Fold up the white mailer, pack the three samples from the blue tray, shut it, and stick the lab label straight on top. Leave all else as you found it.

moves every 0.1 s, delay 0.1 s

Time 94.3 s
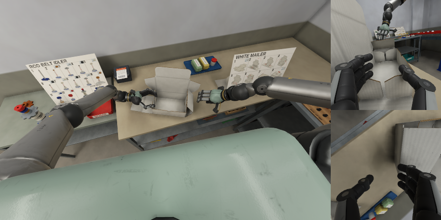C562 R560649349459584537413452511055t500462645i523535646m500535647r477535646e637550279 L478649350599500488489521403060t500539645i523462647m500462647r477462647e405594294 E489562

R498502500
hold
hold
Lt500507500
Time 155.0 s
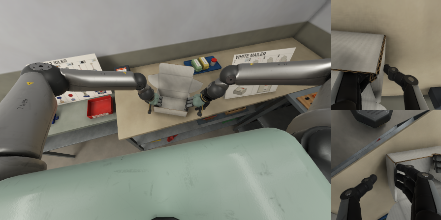C562 R542651338479596516404476518042t500470645i523532647m500529646r477528647e621551307 L478663355509593536402502519011t500501641i523472646m500473647r477474647e409562309 E489562

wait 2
Ri500493498 L494499502
L492499503e498495500
Le498496500
Ri500492499m500506504r500498499 Lt500493496m500514495
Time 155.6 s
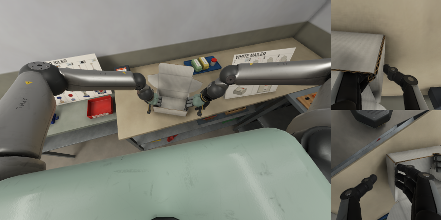C562 R542651338479596516405476518043t500470645i523533646m500531646r477529647e621551307 L477663355509593536402502519010t500501641i523472646m500473647r477475647e408560309 E489562

Rr500497499
hold
R503511497t500497500i500495499m500509504r500501499
R502500498t500493500i500499500m500514504r500505500
R499489502498500496500t500491501i500504501m500518503r500509500 Lt500494497i500509497r500519493
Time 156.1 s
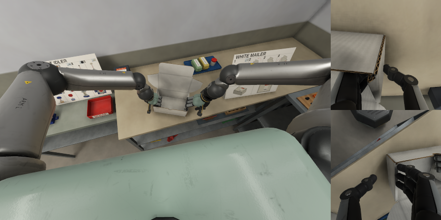C562 R542651338479597515404477518046t500469645i523534646m500533647r477531646e621550307 L477663355509593536402502519010t500501641i523472646m500474646r477475647e408560309 E489562

R489482515499500499500t500492500i500504500m500514500r500507500
R480479527500500503500t500495500i500506500m500499497 Lt500492498i500508498m500511497r500514496
R474481531500500505500m500492497 L500499497t500494499i500504499m500508498r500510497
R470486532499500506500i500502500e479495521 Lt500493498i500504499
